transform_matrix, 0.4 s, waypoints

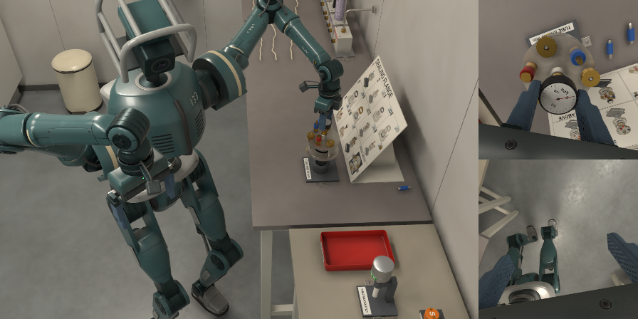R 388 -278 543, 0 0 -100, 0 -100 0, 110. L 244 507 226, 0 1 -100, -26 96 1, 41. Base. Camera 1047 -600 1337, -54 48 -69, 68 73 -3
right matrix: 1.000 0.000 0.000 0.388 0.000 -1.000 0.000 -0.278 0.000 0.000 -1.000 0.543; gripper: 0.110
left matrix: -0.964 -0.265 0.003 0.244 -0.265 0.964 0.006 0.507 -0.004 0.005 -1.000 0.226; gripper: 0.041
base: 0.000 0.000 0.000

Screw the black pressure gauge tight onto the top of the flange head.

left matrix: -0.963 -0.271 0.003 0.243 -0.271 0.963 0.006 0.508 -0.004 0.005 -1.000 0.227; gripper: 0.056
